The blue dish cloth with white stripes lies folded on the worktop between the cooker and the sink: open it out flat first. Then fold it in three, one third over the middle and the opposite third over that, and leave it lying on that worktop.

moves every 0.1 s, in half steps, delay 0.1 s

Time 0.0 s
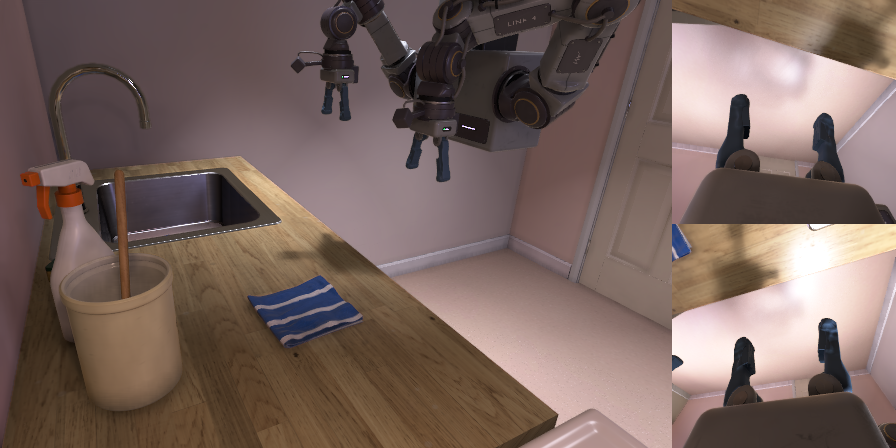C522 R501537502500600500452500588072e513472558 L543552446500600500452500588072e596476435

hold
B502503500
B506510500
B511520500
B517531500
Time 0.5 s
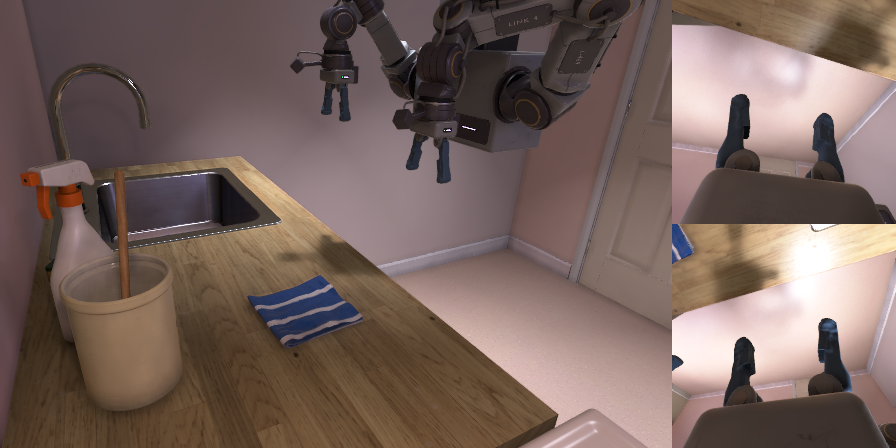C522 R500537497500600500452500588072e513472554 L543552442500600500452500588072e596476431

B522540500
B527547500
B530552500
B532556500
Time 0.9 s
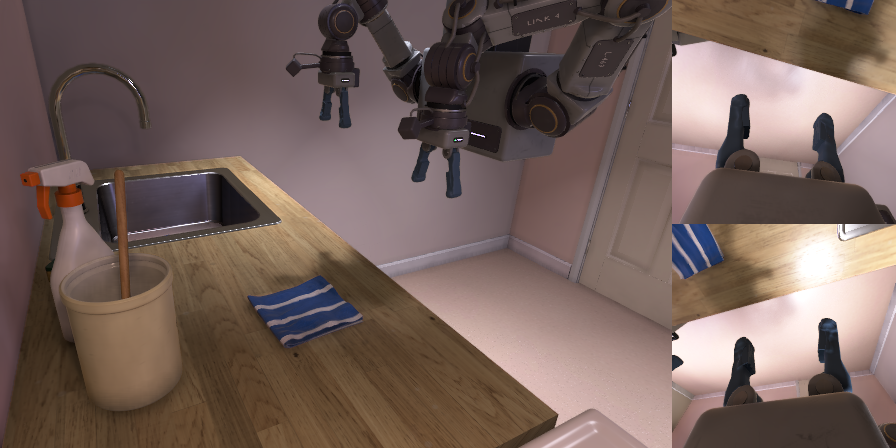C522 R500537475500600500452500588072e513472531 L542552419500600500452500588072e596476409

B532558501
B532558501
B531555500
B530551500
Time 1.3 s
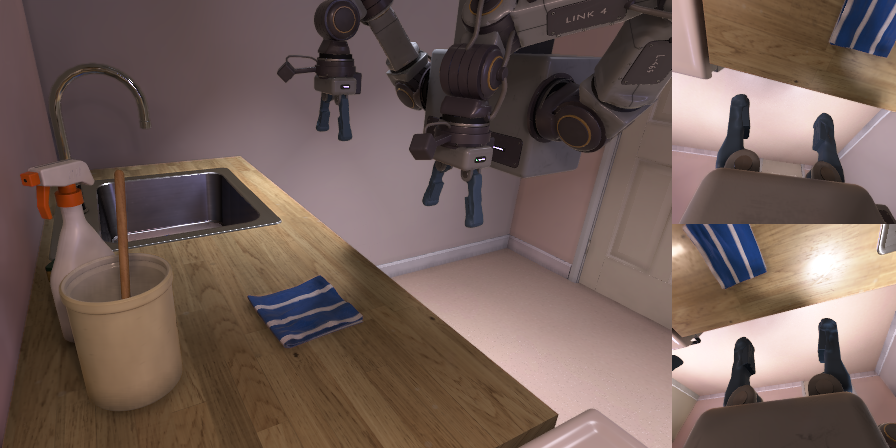C522 R500537446500600500452500588072e512472503 L542552391500600500452500587072e596476380

B526546500
B522539500
B517530500
B512521500
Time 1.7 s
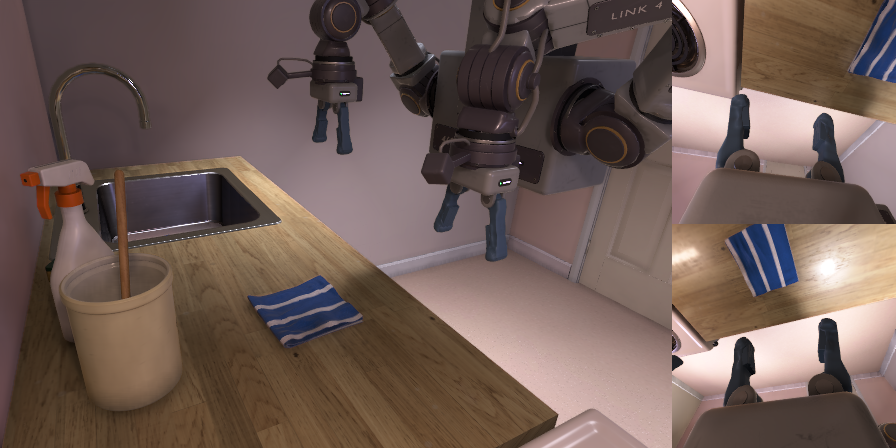C522 R500537426500600500452500588072e512472483 L542552371500600500452500587072e595476360

B506511500
hold
hold
hold
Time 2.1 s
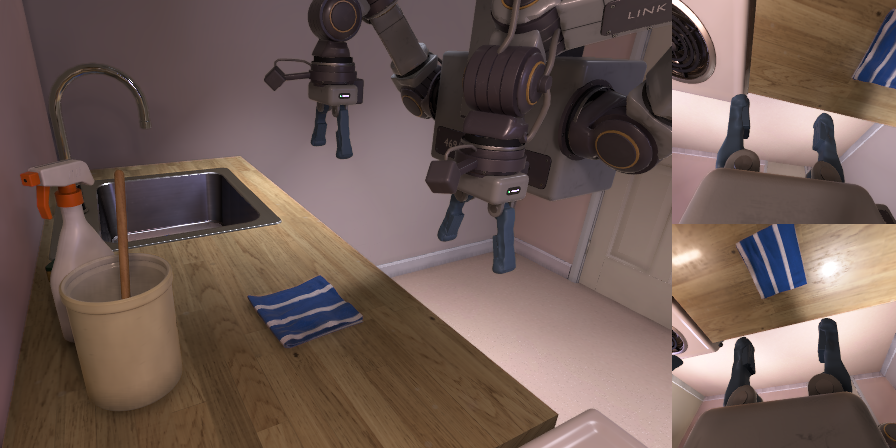C522 R500537424500600500452500588072e512472480 L542552368500600500452500587072e595476357

hold
hold
R500506500 L500506500
R500520500e500518500 L500520500e500518500
R500536500e500536500 L500536500e500536500
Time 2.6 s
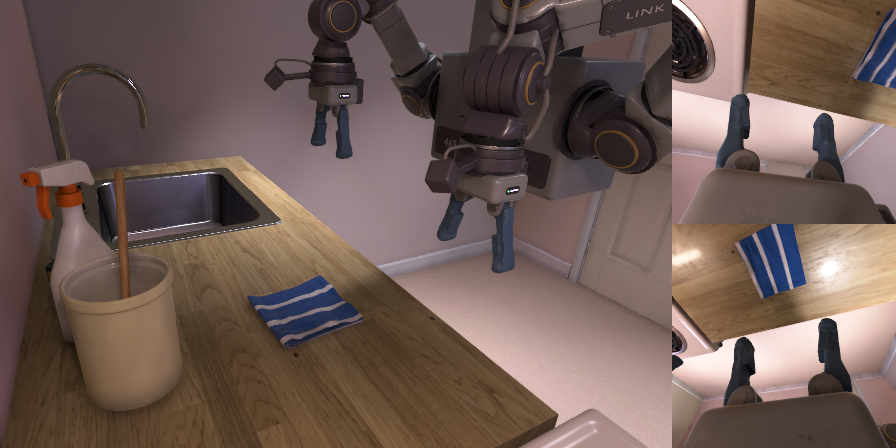C522 R500537424500600500452500588072e512472480 L542552368500600500452500587072e595476357

R500544500e503548500 L500544500e501548502
R500540500e503544500 L500540500e501544502
hold
hold
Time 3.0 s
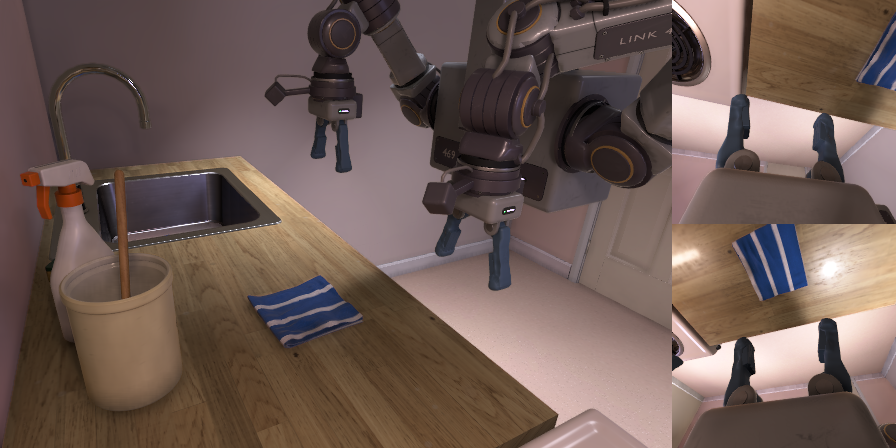C522 R500544424500600500452500588072e512479480 L542558368500600500452500587072e595484357

L500504500
hold
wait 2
R500502500500498500495 L500502500500502500496
R502506499500494500491 L498504501500504500492
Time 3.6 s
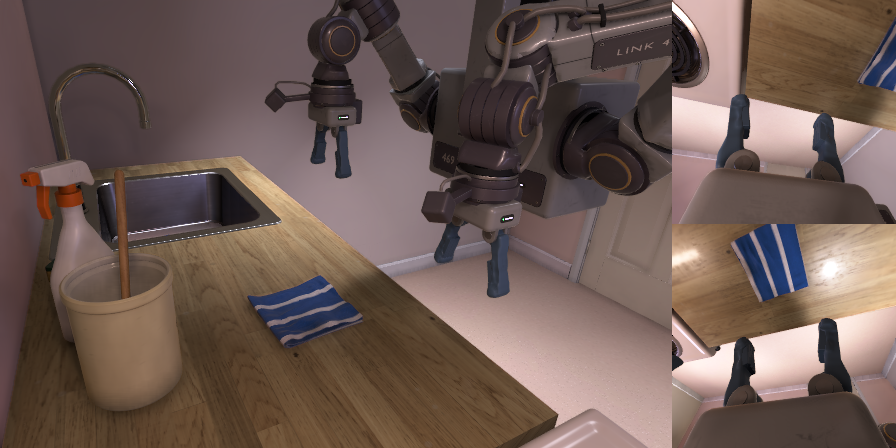C522 R500545423500600500452500588072e512480480 L542559368500600500452500587072e595484357

R502510496500486500500 L498506501500508500500
R504516495500480500490 L497508502500514500493
R504520492500474500500 L494512502500520500500
R504524492500468500494 L494516502500524500496
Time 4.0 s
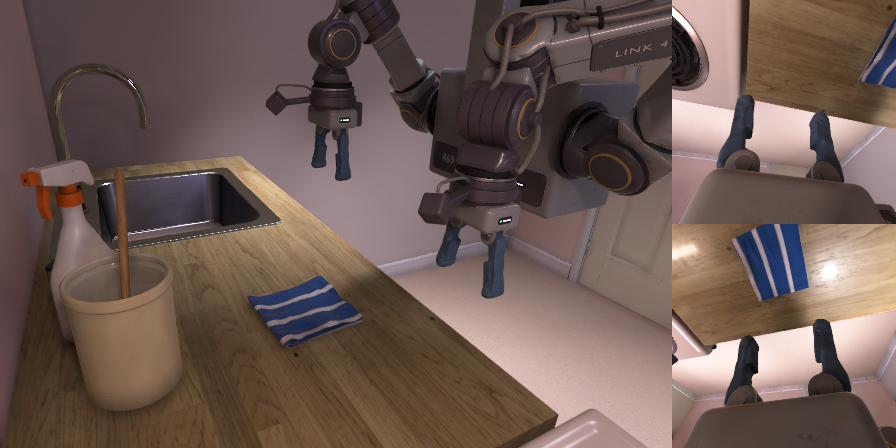C522 R500546423500600500447500585059e512480479 L542560368500600500455500589060e595484357

R506530491500462500500 L492518503500528500500
R507534490500456500494 L491520504500532500496
R509536488500452500500 L491522504500536500500
R508538487500450500495 L488526504500538500496
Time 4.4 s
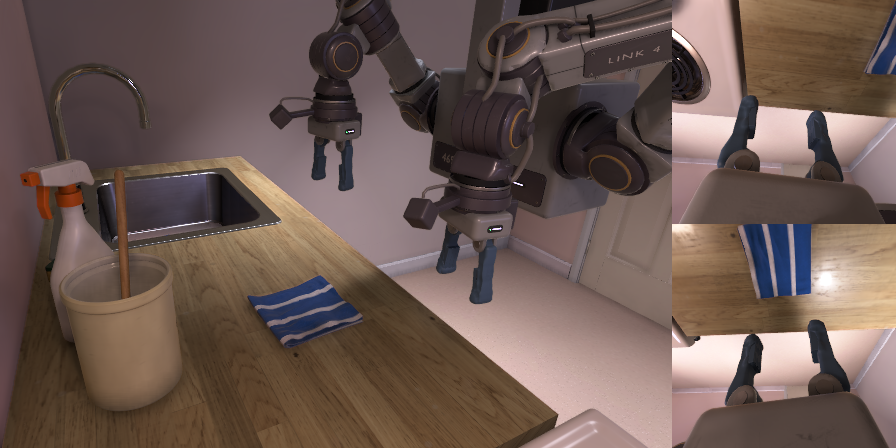C522 R501551421500600500429500571048e511482478 L540563368500600500470500596053e592485357

R508540487500448500500 L488528504500540500500
R508542487500448500495 L488528504500542500496
R508544487500448500500 L488528504500544500500
R508544487500450500494 L486528505500546500496
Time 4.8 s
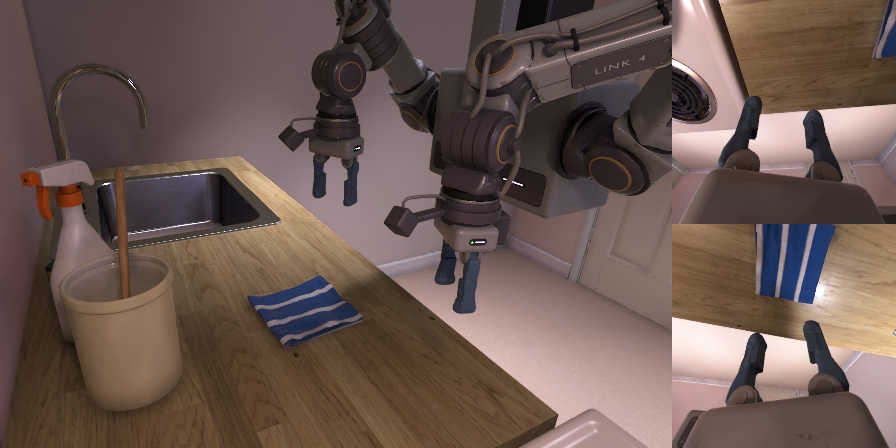C522 R502557419500600501412500548039e511483475 L539567369500600500492500600045e589485358

R508542487500452500500 L486530505500548500500
R508540487500454500496 L486530505501548502496
R508540487499456498500 L486530505501546502500
R508540487497458500500 L486530505501546502496
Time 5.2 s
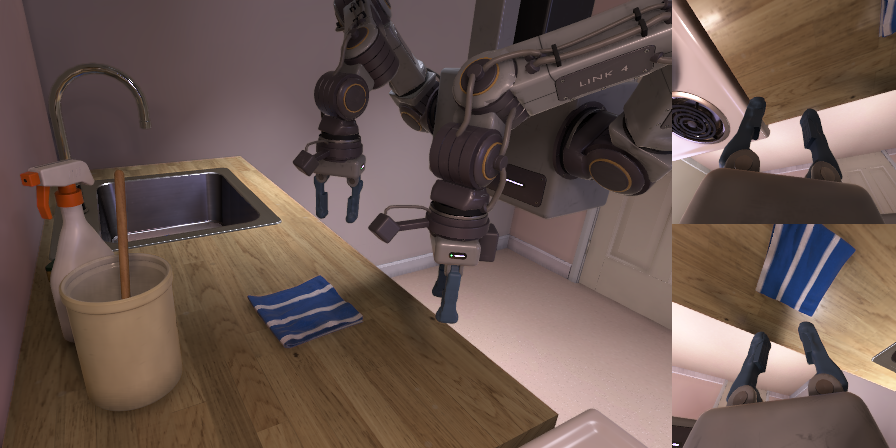C522 R503563418500600501404500527031e511485472 L537571370501600500514500599038e586486358

R506542488498460501500 L486528505500544500500
R506544488500460500496 L489528505500544500496
R508548487500458500500 L489526505498540501500e479512498
R508550487500458500500 L491524504498538501495
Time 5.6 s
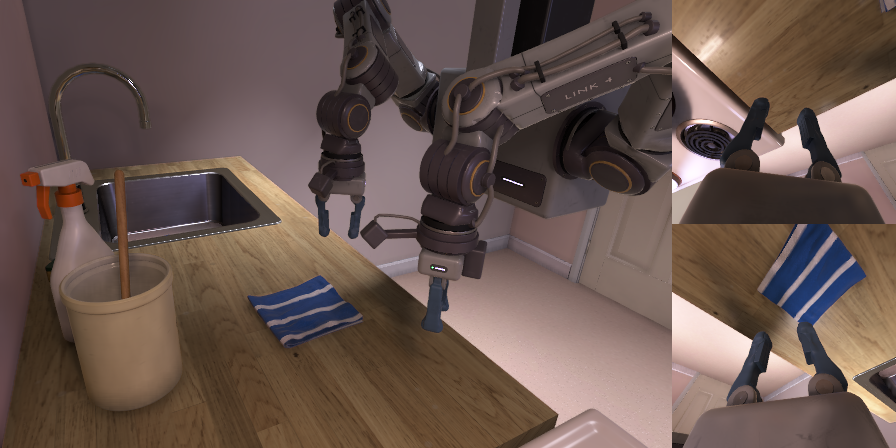C522 R504570416500600500400500504027e511487469 L535576371500600500538500592030e582487359

R509554486500458500500 L491522504500534500500
R509554486498458501496 L491520502500532500496
R508554487498458501500e495530474 L492518503500528500500
R508554487500458500497 L494516502500524500496
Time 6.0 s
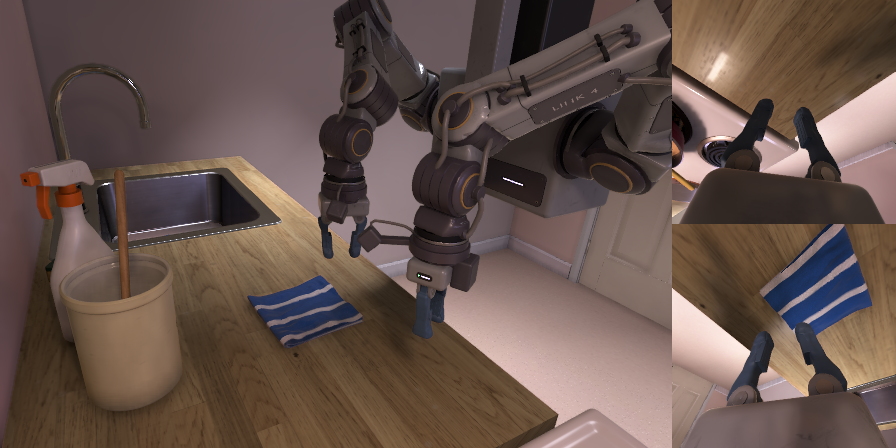C522 R506578413500600501402500481023e511491465 L533580371500600500555500583022e578489359

R506552488500460500500 L494512502500518500500
R508550487500464500500 L496508501500512500500
R506544488499468498500
R506540491500472500496 L498502501501504502500
